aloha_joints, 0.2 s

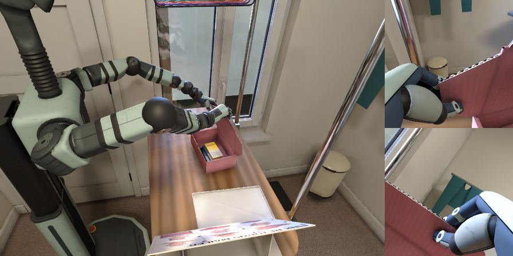R joints 117 18 35 96 -11 47 -33, 675 -45 1120, 65 36 -66, 72 -1 70, 0, tips 13 32 104, 17 43 106, 3 42 104, -10 40 103. L joints 95 26 48 55 0 -16 -12, 717 140 999, 8 -69 -72, -99 -11 -1, 0, tips 12 -34 104, 18 -44 105, 3 -47 106, -10 -40 102. Torso joints 807. Base. Camera 246 -748 1661, 29 74 -60, 93 -36 1
[1.662, 0.455, 0.837, 0.959, 0.001, -0.272, -0.209, 0.00, 0.012, -0.034, 0.104, 0.018, -0.044, 0.105, 0.003, -0.047, 0.106, -0.010, -0.040, 0.102, 2.047, 0.319, 0.606, 1.671, -0.184, 0.828, -0.568, 0.00, 0.013, 0.032, 0.104, 0.017, 0.043, 0.106, 0.003, 0.042, 0.104, -0.010, 0.040, 0.103, 0.807, 0.000, 0.000, 0.000]

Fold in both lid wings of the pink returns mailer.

[1.656, 0.446, 0.840, 0.937, 0.002, -0.285, -0.205, 0.00, 0.016, -0.050, 0.098, 0.016, -0.037, 0.102, 0.004, -0.039, 0.102, -0.010, -0.041, 0.102, 2.004, 0.291, 0.554, 1.683, -0.277, 0.899, -0.613, 0.00, 0.013, 0.039, 0.102, 0.017, 0.037, 0.104, 0.003, 0.040, 0.103, -0.010, 0.038, 0.102, 0.807, 0.000, 0.000, 0.000]
